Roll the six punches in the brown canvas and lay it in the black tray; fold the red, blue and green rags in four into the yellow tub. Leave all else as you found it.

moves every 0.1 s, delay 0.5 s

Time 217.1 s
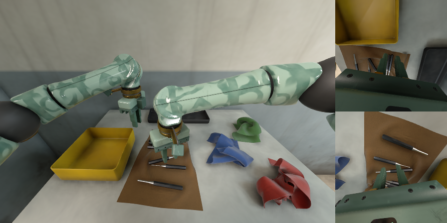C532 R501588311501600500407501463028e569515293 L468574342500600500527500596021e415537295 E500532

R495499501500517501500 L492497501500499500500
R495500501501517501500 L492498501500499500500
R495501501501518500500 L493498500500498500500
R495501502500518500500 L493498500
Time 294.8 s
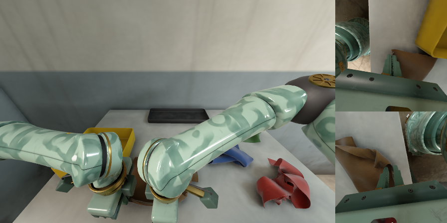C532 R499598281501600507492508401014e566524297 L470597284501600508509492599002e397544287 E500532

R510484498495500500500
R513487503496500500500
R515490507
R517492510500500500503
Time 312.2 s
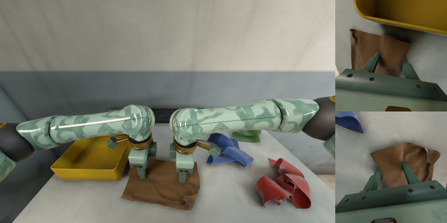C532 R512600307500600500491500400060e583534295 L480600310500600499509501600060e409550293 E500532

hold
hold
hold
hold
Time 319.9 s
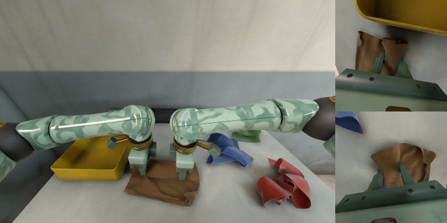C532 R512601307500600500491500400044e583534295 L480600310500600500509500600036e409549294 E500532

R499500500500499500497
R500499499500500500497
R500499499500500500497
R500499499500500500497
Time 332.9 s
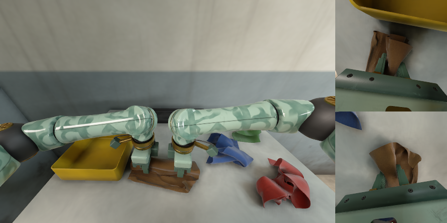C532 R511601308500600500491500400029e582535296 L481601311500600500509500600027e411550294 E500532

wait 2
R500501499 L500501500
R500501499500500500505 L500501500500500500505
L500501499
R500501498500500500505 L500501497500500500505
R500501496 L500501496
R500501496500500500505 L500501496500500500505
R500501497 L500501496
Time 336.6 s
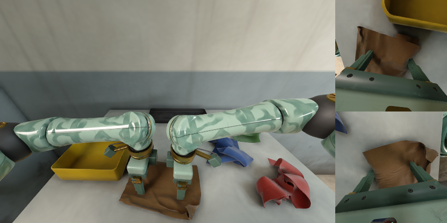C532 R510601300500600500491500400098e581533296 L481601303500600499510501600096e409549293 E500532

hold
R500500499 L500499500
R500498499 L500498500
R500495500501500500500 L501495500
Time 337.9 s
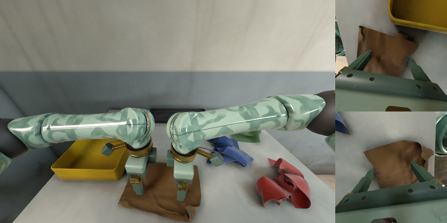C532 R510598299500600501491501400100e582530295 L480597302500600500509500600097e408546293 E500532

R500499504 L500500504
R500499504500500500492 L500499505501500500491
R501499504 L500499505
R501500504500500500494 L501499505500500500494
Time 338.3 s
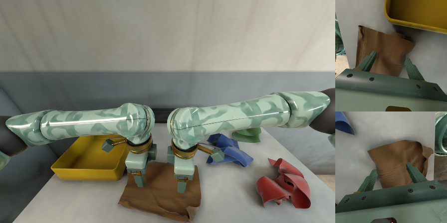C532 R510596300500600500491500400081e582529295 L481595304500600500509500600078e409545293 E500532

R500501503 L501501504
R500503502 L500503503
R500505501 L500506501
R500507501 L500508500
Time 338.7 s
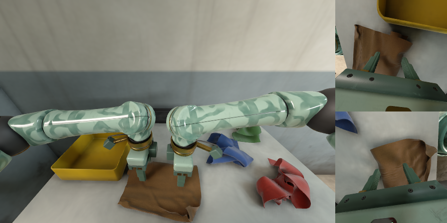C532 R510596302500600500491500400064e582529295 L481595306500600500509500600060e409545294 E500532

R500508500 L500509499
R500508499 L500508500
R500506499 L500505500
R500504500 L500503499
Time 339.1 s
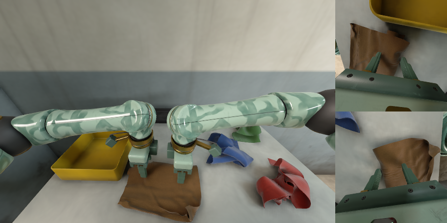C532 R511597304500600500491500400058e582530295 L481596308500600500509500600054e410545294 E500532

hold
hold
L500500500
hold
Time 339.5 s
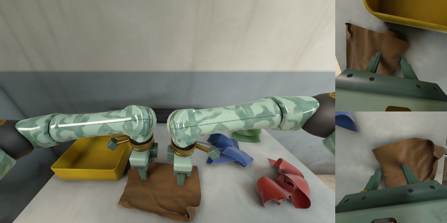C532 R511600304500600500491500400058e581532296 L481599308500600500509500600054e410548294 E500532

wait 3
R500500499
L500500499
R500501499
R501501500500500500494 L500501500500500501495
R501501501 L500501501
R500501502501500500497 L500500502500500500496
R500501502 L500500502
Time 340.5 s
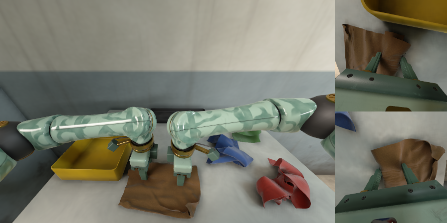C532 R511601304500600500491500400058e581533296 L481600308501600500509500600054e410549294 E500532

R500500502500500500495 L500500502501500500495
R501501502 L501500502501500500500
R500501502500500500497 L501501502500500500497
R500500502 L500500502
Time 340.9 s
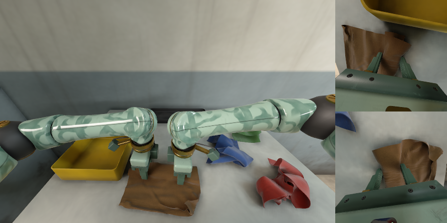C532 R511601305500600500491500400049e582533296 L481601308500600500509500600047e410549294 E500532

R500500503501499500494 L500500502500500500495
L500500502
R500501502500500500497 L500501502500500500497
R501501502
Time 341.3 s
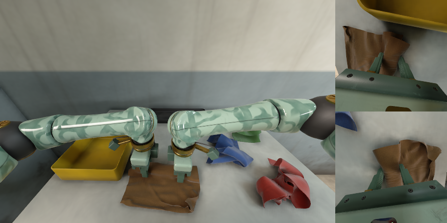C532 R511601305500600500491500400042e582534296 L481601309500600500509500600040e410549294 E500532

R501500502500500500495 L500500502501500500495
R500500502 L500500502
R500501502501500500494 L500500502500500500492
L500501501
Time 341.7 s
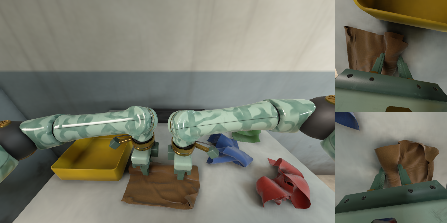C532 R511601306500600501491501400034e582534296 L481601310500600500509500600034e411549294 E500532

R500501500500500500500
L500501500
R500500500500500500496 L500500500501499500494
hold
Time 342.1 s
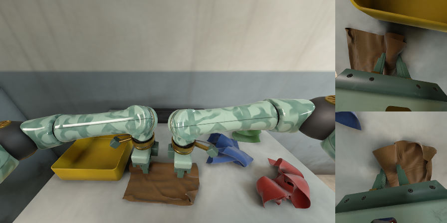C532 R511601307500600500491500400027e582534296 L481600311500600500509500600028e411549294 E500532

R500501499500500500492 L500501500501500500492
R500501499500500500504
R500502500 L500503500
L500502500
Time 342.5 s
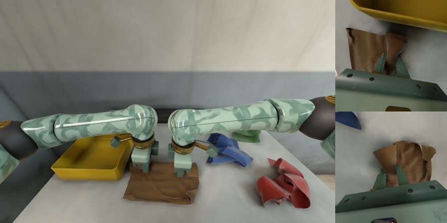C532 R511601308500600501491501400026e582534296 L481600311500600500509500600027e411549294 E500532

R500502500
hold
L500502500
hold
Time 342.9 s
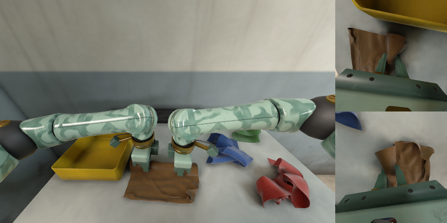C532 R511601308500600501491501400023e582534296 L481600311500600501509499600024e411548295 E500532

hold
L500502499500500500507
hold
hold
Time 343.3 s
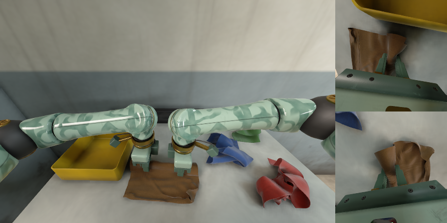C532 R511601308500600501491501400023e582534296 L481599311500600501509499600023e411548295 E500532

hold
hold
hold
hold
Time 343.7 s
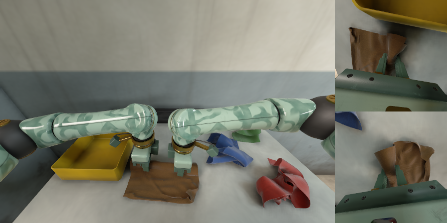C532 R511601308500600501491501400023e582534296 L481599311500600501509499600023e411548295 E500532

hold
hold
hold
hold
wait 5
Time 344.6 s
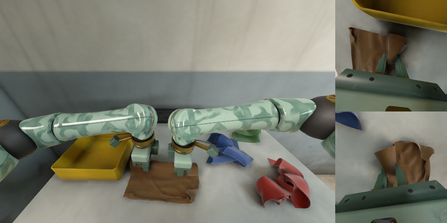C532 R511601308500600501491501400023e582534296 L481599311500600501509499600023e411548295 E500532

hold
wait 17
R500502500500500500492 L500502499499500500504
hold
hold
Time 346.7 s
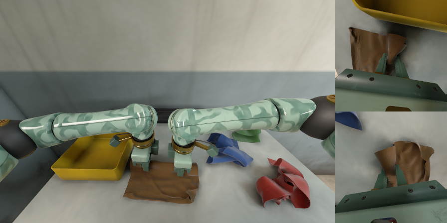C532 R511601308500600501491501400023e582534296 L481599311500600501509499600023e411548295 E500532

hold
L499504499500500500505
R500502499500499500495
R500502499500499499490 L500504500500501501490
R500502499500500499500 L500504500500501501492
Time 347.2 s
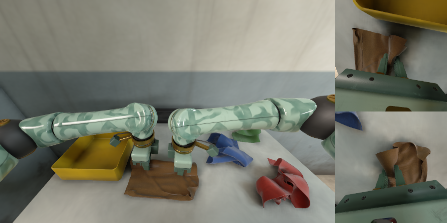C532 R511601308500600502491502400019e582534296 L481599311500600501508499600018e411548295 E500532

R499503499500499500491 L499504500500500500492
R499503499499499500491
R500503499499499500491
hold
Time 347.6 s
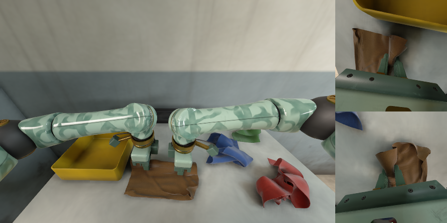C532 R511601308500600501491501400018e582534296 L481599311501600501508499600016e410548294 E500532

L500504499500501501500
hold
hold
hold
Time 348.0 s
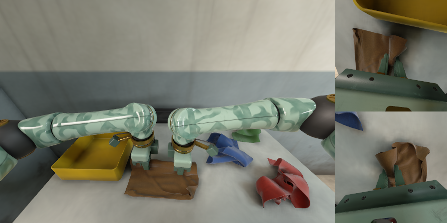C532 R511600308500600501490501401017e581533296 L481599311501600501508499600015e410548294 E500532

hold
R500502499
L500503499
R499501499 L500502499
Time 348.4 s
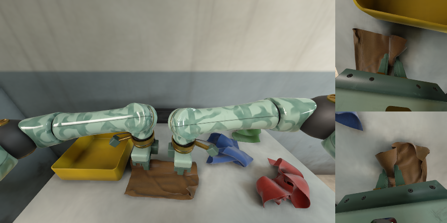C532 R511600308500600501490501400017e582533296 L481599311500600501508499600015e411548295 E500532

R499500499
L500501499
R500499499 L500500499
R500498499
L500499500
R499498499
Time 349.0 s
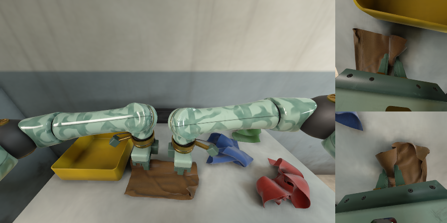C532 R511600308500600501490501400017e582533296 L481599311500600501508499600015e411548294 E500532

L500498500
R500499499 L500497499
R501499499 L500497499
R500499500
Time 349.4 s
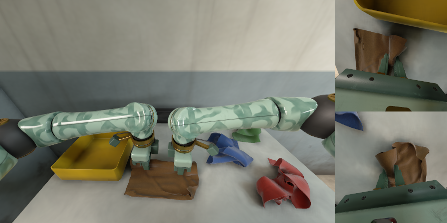C532 R511600308500600501490501400017e582533296 L481598311500600500508500600015e411547294 E500532

R500498500 L500498500
R500498500 L500497499
R500498500 L500497499
R500497500 L500497499
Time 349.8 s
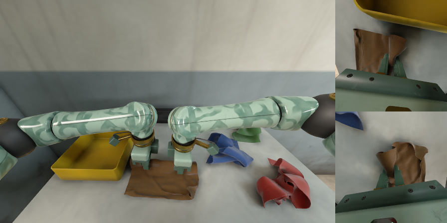C532 R511599307500600501491501400016e582532295 L481598311500600500508500600015e411547294 E500532

L500497499
R500497500 L500497499
hold
L500498499
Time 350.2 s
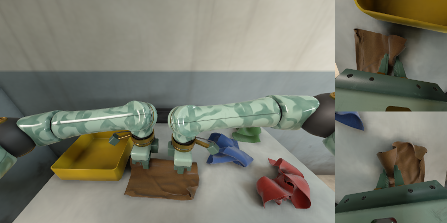C532 R511599307500600500491501400015e582532295 L481597311500600500508500600015e411546294 E500532

hold
R500499499
hold
hold
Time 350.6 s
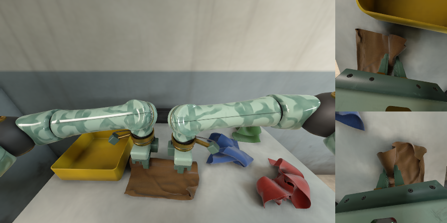C532 R511598307500600500491500400015e582532295 L481597311500600501508499600015e411546294 E500532

hold
hold
hold
hold
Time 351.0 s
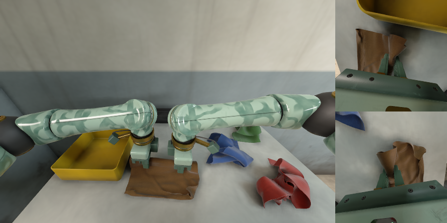C532 R511598307500600501491501400015e582531295 L481596311500600500508500600015e411545294 E500532

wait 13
R500497500 L500497499
R500495500 L500495499
R500492499 L500492499
R500490499 L500490499
R500488500 L500487499
R500487500 L500486499
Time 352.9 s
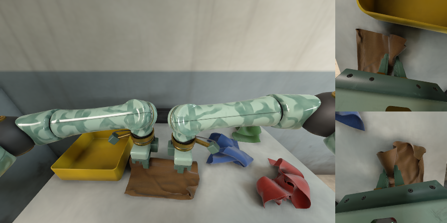C532 R511598307500600500491500400015e582531295 L481596311500600500508500600015e411545294 E500532

R500486500 L501486500
R500487501 L501487501
R500487503 L500487502
R500487504 L500487503
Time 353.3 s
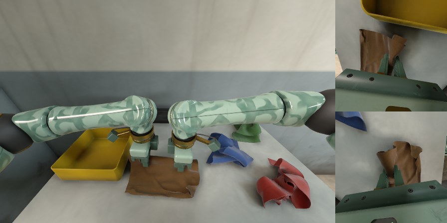C532 R511595307500600501491501400015e582530295 L481593311500600500508500600015e411544294 E500532

R500487504 L500487504
R500488504 L500487505500501500500
R500488505 L500487505
R500488505 L500487504
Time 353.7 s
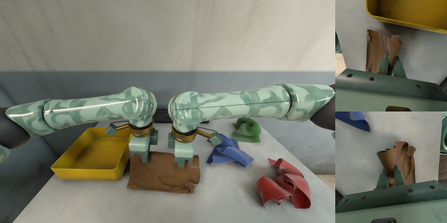C532 R511589308500600500491500400015e582526294 L481588312500600500508500600015e411540294 E500532

R500487505 L500487504
R500487504 L500488505
R500488505 L501488505
R500487505 L500487505
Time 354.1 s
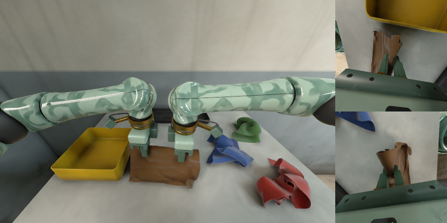C532 R511585310500600500491500400015e582524293 L481583314500600500509500600015e412536294 E500532

R500487505 L500487504
R500487504 L500487504
R500488504 L500488505
R500488505 L500488505
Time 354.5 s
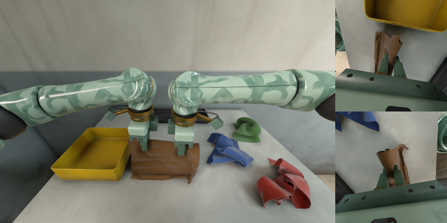C532 R511580312500600500491500400015e581521293 L481578316500600500509500600015e413533294 E500532

R500489504 L500488504
R500490503 L500490503
R500492502 L500492502
R500494502 L500495501
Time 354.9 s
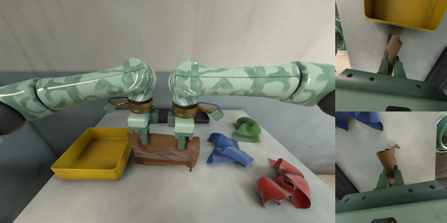C532 R511575315500600500491500400015e580519292 L481573319500600500509500600015e414530294 E500532

L500497500
hold
hold
hold
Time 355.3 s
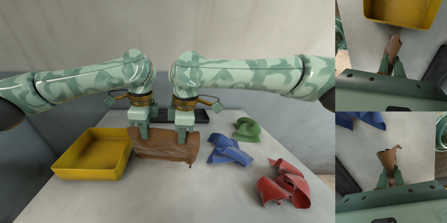C532 R511571317500600500491500400015e579517292 L481570321500600500509500600015e415527294 E500532

hold
hold
R501498501501499500500 L501498501
R501498504 L501498504501500500500
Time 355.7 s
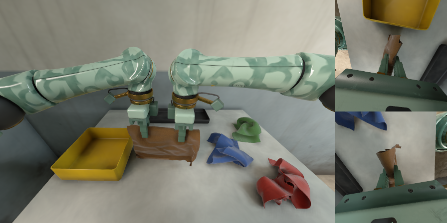C532 R511570317500600500491500400015e579516291 L481569321500600500509500600015e415527293 E500532

R502498508501499500500 L502497508
R502498512501498500500 L502497511502499500500
R502497515502498500500 L502497514503498500500
R503497516503497500500 L503497516503498500500
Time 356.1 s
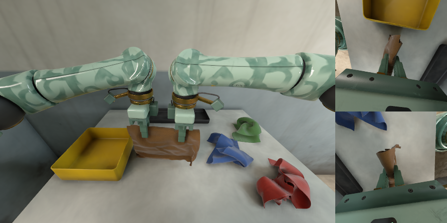C532 R511570317500600501491501400015e579516291 L481569321500600500509500600015e415527294 E500532

R503496516503497500500 L503496516503498499500e509505504
R503496517502497500500 L504496517503498499500
R503497517502497500500 L503497517503498500500
R503497517502497500500 L503497517504498500500
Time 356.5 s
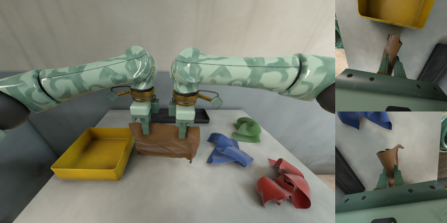C532 R512570322500600502493502400015e579517292 L482568325500600502507498600015e417527294 E500532

R503497516503497499500 L503498517504498500500
R502498516503497499500 L503498517504498500500
R502499517503497500500 L502499517504498500500
R502499517503497500500 L502499517504498499500
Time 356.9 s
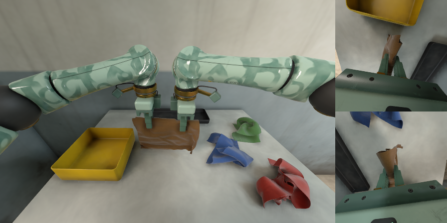C532 R513569330500600506495506400015e578518293 L484568333501600505504495600015e421528296 E500532

R502500517503497500500 L502500518504498499500
R501500516503497500500 L502500517504499500500
R501501516503497500500 L502501517504499500500
R502501516503497500500 L502502516504499500500
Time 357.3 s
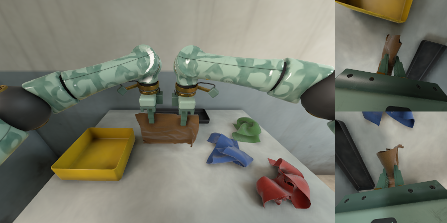C532 R515569338501600509498509400015e576520294 L485567340500600510501490600015e425529297 E500532

R501502515503497500500 L502503511504499500500
R501503511503497500500 L501505504504499500500
R501505503503498500500 L500508496504499500500
R500508497504499500500 L500511490503500500500
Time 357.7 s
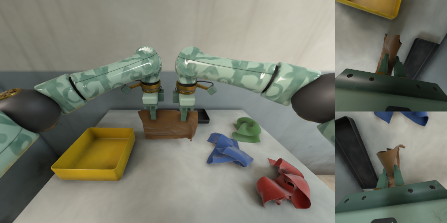C532 R516569346501599514500514401015e573523295 L486568348501599514499486599015e429531298 E500532

R500510492504500500500 L500511487502501500500
R501510489503501500500 L501511485502502501500
R501510488503501501500 L501510485502502501500
R500510487503501501500 L501510484502502500500
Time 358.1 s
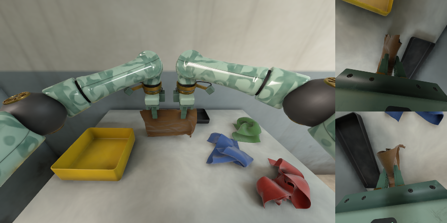C532 R516571352500598518503518402015e571525296 L486571352501598519497481598015e431533298 E500532

R500509487503501500500 L500510484502502500500
R500509486503501500500 L500510484502502500500
R500509486503501501500 L501510484502502501500
R501509487503501501500 L501510484502501501500
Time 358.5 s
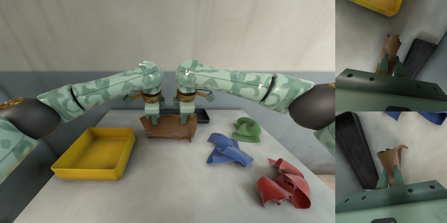C532 R516576348501597522504522403015e576528296 L486576348500597524496476597015e426536298 E500532

R501509487503501500500 L501510484502501500500
R500509486503501500500 L500510484502502500500
R500509486503501500500 L500509484502502500500
R500510486503501500500 L501509484503501501500
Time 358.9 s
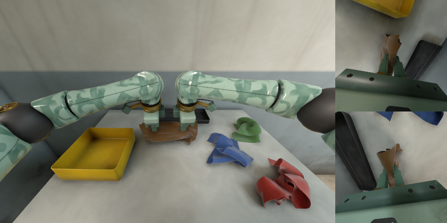C532 R516581343500596526504526404015e580529295 L486581342501596528496472596015e421539297 E500532

R500510485503500500500 L501510483503501501500
R500509485503500501500 L501509483502502500500
R500508485504501501500 L500508484502502500500
R500508485504501500500 L500508484503501500500
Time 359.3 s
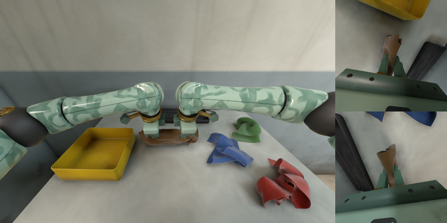C532 R516586337500595531504530405015e584531294 L486585337501595531496469595015e418541297 E500532

R500508485503500500500 L501508484503501500500
R500508485503500500500 L501508484503501501500
R500509485503501500500 L500508484502501501500
R500508485503501500500 L500508484502501500500
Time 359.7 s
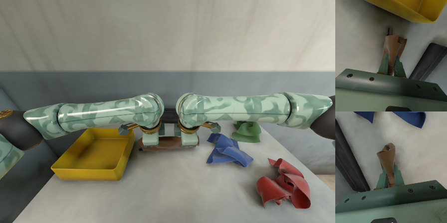C532 R516591331500594535504535406015e586532294 L486590331501593536496464593015e416543296 E500532

R499507486502500500500 L500507486502501500500
R500506488 L500506488502501500500
R500505490501500500500 L501504491
R500503493 L501502493
